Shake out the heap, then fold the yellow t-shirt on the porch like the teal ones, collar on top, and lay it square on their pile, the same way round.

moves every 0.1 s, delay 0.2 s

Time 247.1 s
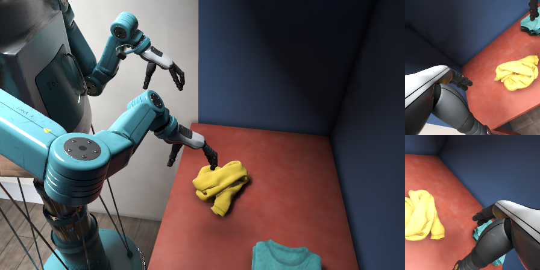C539 R493658417500600500600500500096t515488623i521606624m504606625e450595347 L468640490500600500400500500096t515512623i521394624m504394625e403647512

hold
B505500496
B518498487
B533496476
B544495467
B549494464
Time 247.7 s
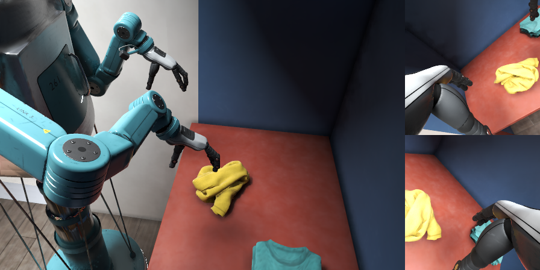C539 R495658415501600500600499498096t515488623i521606624m504606625e451595345 L471640488500600500400500502096t515512623i521394624m504394625e408647511

B545495467
B533496475
B517498487
hold
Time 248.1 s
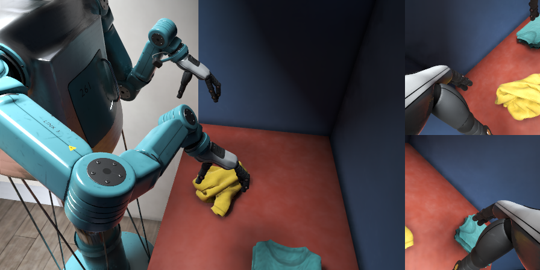C539 R515659398500600500599500487096t515488623i521606624m504606625e461595335 L499641474500600500401499513096t515512623i521394624m504394625e435647504

hold
hold
hold
hold
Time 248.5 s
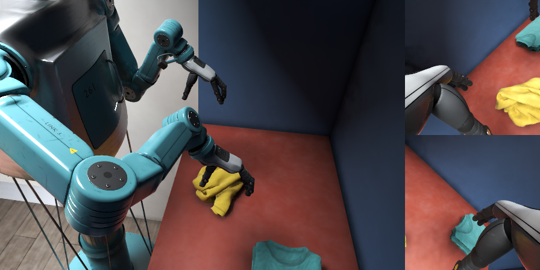C539 R516658396500600500599500485096t515488623i521606624m504606625e463595333 L501640472500600500401500514096t515512623i521394624m504394625e441647503

hold
hold
R500501500 L500501500
R501506500e500505500 L501505500e500505499
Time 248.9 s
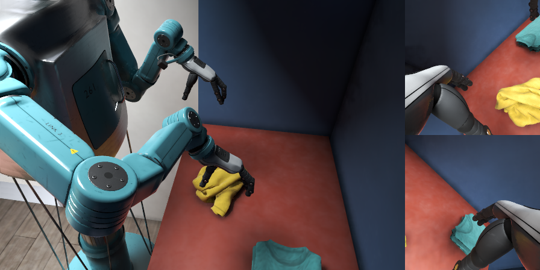C539 R516658396500600500599500485096t515488623i521606624m504606625e463595333 L501640472500600500401500514096t515512623i521394624m504394625e440647503

R500513500e501513499 L501513500e501513498
R499520500e502521499 L501522500500500501500e501520498
R500525500e502525499 L501529499e497523500
R501527500e502525500 L501530499500500501500e496523501
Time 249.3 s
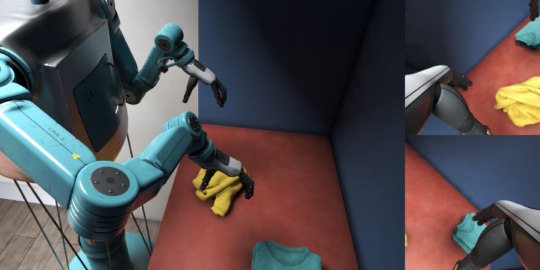C539 R516662396500600500599500485096t515488623i521606624m504606625e463597333 L501644472500600500401500514096t515512623i521394624m504394625e440650502

R500525500e502524499 L501528500500500502500e498522501
R500521500e502522499 L502524500e501521500
R500520500e503521498 L502524500501500501500e501521500
R500519500e503521498 L501523500e502521499
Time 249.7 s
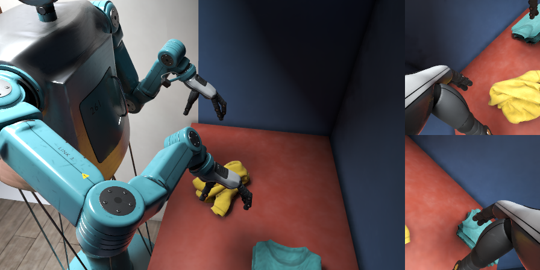C539 R516673396500600500599500485096t515488623i521606624m504606625e464608333 L502657472497600500401497514096t515512623i521394624m504394625e439659503

R500519500e503522498 L501524500500500501500e502522499
R500517500e503521498 L501521500500500501500e505522498
R500511500e503516498 L501514500500500501500e508518498
hold
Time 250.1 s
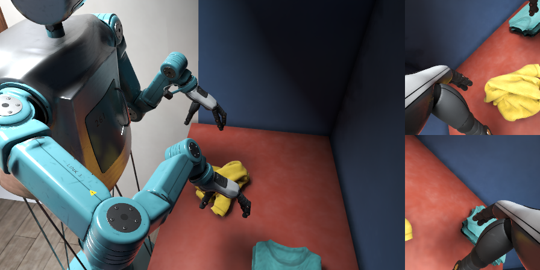C539 R516682396500600500599500485096t515488623i521606624m504606625e465617332 L502667472496600501401496514096t515512623i521394624m504394625e439669502

hold
hold
hold
hold
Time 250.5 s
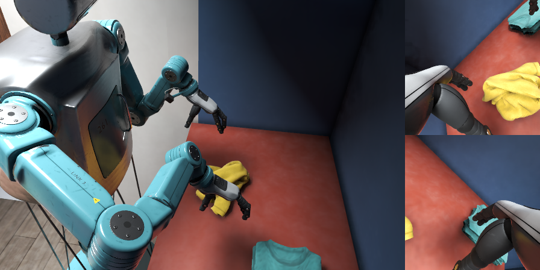C539 R516683396500600500599500485096t515488623i521606624m504606625e466621331 L502669472495600501401495514096t515512623i521394624m504394625e442673502

R504501510 L503499502500503499500
R508500521 L506495505499507498500e505497515
R512501533 L510492508498511496500e508494525
R514502540 L512491510497514496500e507494524
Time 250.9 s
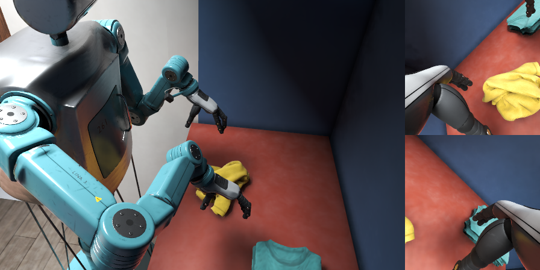C539 R517683398500600500599500485096t515488623i521606624m504606625e467622333 L503669472496600501402496518096t515512623i521394624m504394625e442673502

R513503541 L512490510497515495500e506495519
R511504537 L513489510497515495500e505495516
R509505532 L513489510497516495500e506495514
R507506528t500502501i500498501m500497500 L513489510497516495500
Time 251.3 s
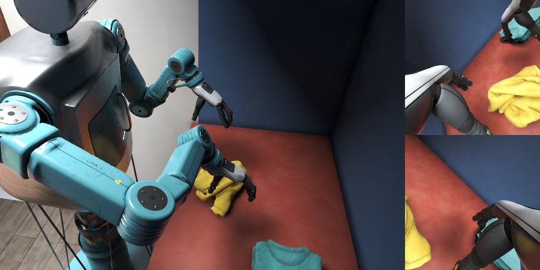C539 R523684415500600500599500485096t515488623i521606624m504606625e475624347 L508665476503600497407504537096t515512623i521394624m504394625e445671512

R504510524t500505501i500495501m500495500 L513490510497515495500
R501515520500499500500t500507501i500493501m500493500 L514490511497515495500
R500525516500498500500t500507501i500494500m500489500 L514489511497516495500
R500534513500497500500t500508500i500493500m500488500 L513489510497515495500
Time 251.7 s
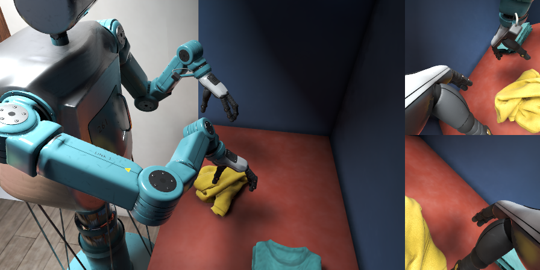C539 R525687425500600500599500485096t515490624i521603625m504604625e478626360 L514661480508599492417511555096t515512623i521394624m504394625e448668518

R500533509t500510500i500490500m500495500 L510492508497512495500
R500525505t500510501i500493501m500499500 L507494506498508497500
R500514502501499499500t500501500i500499500m500498500 L504497503499504498500
Rt500502500i500499500m500499500
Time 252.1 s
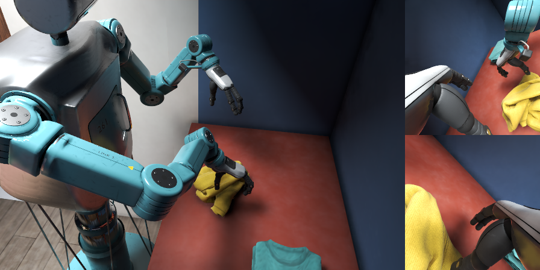C539 R525700431499600499599501488074t515503625i521591625m504592625e477632367 L519656484513598485433520572096t515512623i521394624m504394625e452665522

Rt500515499i500490500m500494500 L500500500500500500500
Rt500500499i500499500m500498500
R500502500t500504500i500497500m500496500
R499512499t500493500i500504500m500501500
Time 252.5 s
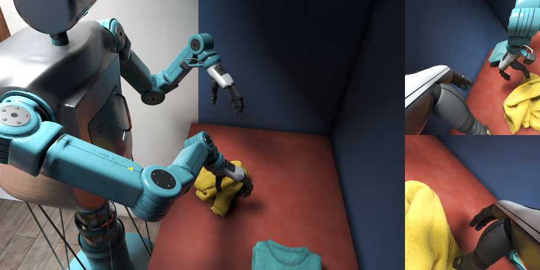C539 R525703431500600500599500489060t515512625i521585626m504589625e476633368 L520655484514598484435521573096t515512623i521394624m504394625e453664523

R499523499
R499526500m500501500
R500523500
R499519500
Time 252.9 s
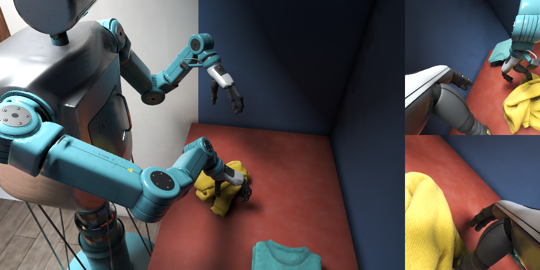C539 R525709431500600500599500489067t515507625i521588626m504589625e475636369 L520655484514598485435521573096t515512623i521394624m504394625e453664523

R500513500
R500508500500500500500
R500505499
R500503500
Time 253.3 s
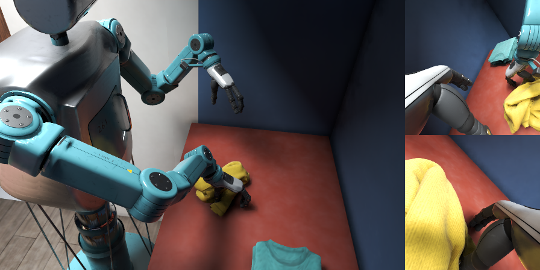C539 R525716431500600500599500489068t515506625i521588626m504589625e473639371 L520655484514598485435521573096t515512623i521394624m504394625e453664523

Rt500499500
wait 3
Rt500505500i500498499m500495500
R500502500t500510500i500492499m500489500
Rt500512500i500490500m500488500
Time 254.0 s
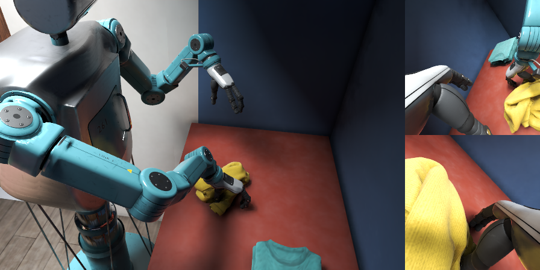C539 R525717431500600500599500489068t515505624i521588626m504589625e473640372 L520655484514598485435521573096t515512623i521394624m504394625e453664523

R500502499t500511500i500488500m500488500
Rt500510500i500488500m500493500
Rt501510500i500495500m500495500
Rt501505500i500498500m500499500
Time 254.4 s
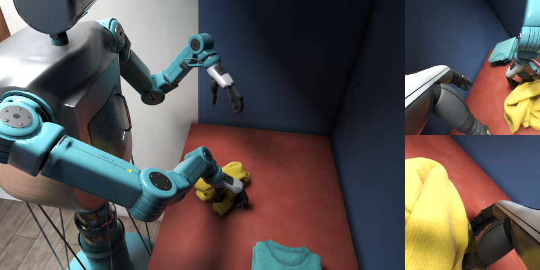C539 R525717431500600500599500489048t515514624i521578625m504576625e473640372 L520655484514598485435521573096t515512623i521394624m504394625e453664523

Rt501509499i500494499m500495499
Rt502523494i499483496m500490497
Rt504535487i499476492m500485495
Rt504533487i499478492m500486496
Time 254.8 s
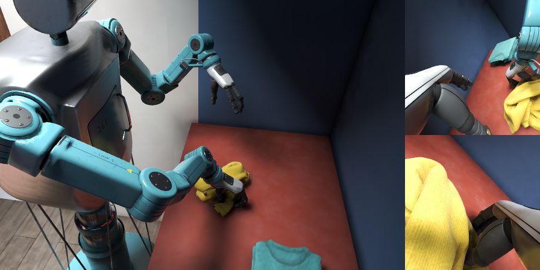C539 R525717431499600500599501489031t515523624i521568625m504569625e473640372 L520655484514598485435521573096t515512623i521394624m504394625e453664523

Ri500485494m500489497
Rt503520491i500484494
Rt503522489i500481492m501492498
Rt503523489i498480492m501492498
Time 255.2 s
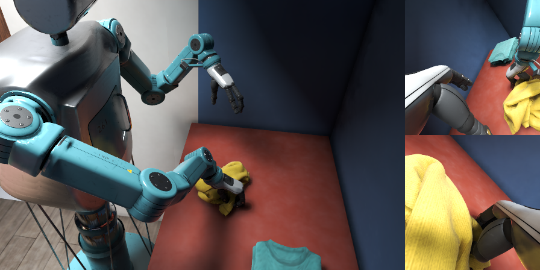C539 R525717431500600500599500489000t517541620i521556622m504556622e473640372 L520655484514598485435521573096t515512623i521394624m504394625e453664523

Rt503524488i500479491m501491497
Rt504526487i501478490m500490496
Rt503527486i497478489m500490496
Ri497477489m500490496
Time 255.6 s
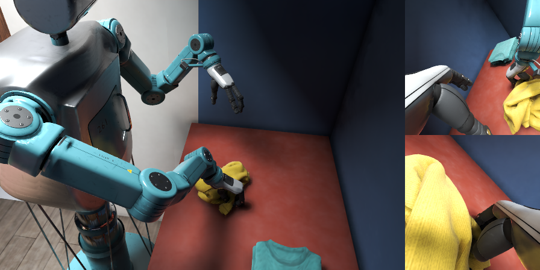C539 R525717431500600500599500489000t517541621i522555624m505554623e473640372 L520655484514598485435521573096t515512623i521394624m504394625e453664523

Rt502528486m500490496
Ri497476489
Rt503530485m501490496
Rt503530484i497475488
Rt503531483i497474487m502491496
Rt503532483m501490495
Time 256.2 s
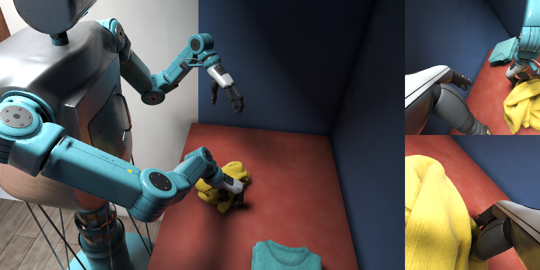C539 R525717431500600500599500489000t517540622i522555625m503550622e473640372 L520655484514598485435521573096t515512623i521394624m504394625e453664523

R499496500
R499487500i497474487
R500473500t503533482i497473486m501490495
R500461500t503534482e508485488
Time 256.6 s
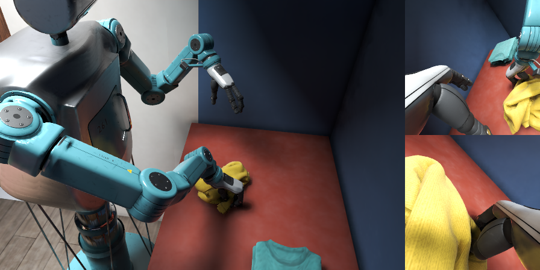C539 R525717431500600500599500489000t517540622i522554625m504549623e473639371 L520655484514598485435521573096t515512623i521394624m504394625e453664523

R500453500i497473486m502490495e509481488
R500452500e509479489
R500451501500500499500t503535481i497472486
R499452500499499496500m503490495
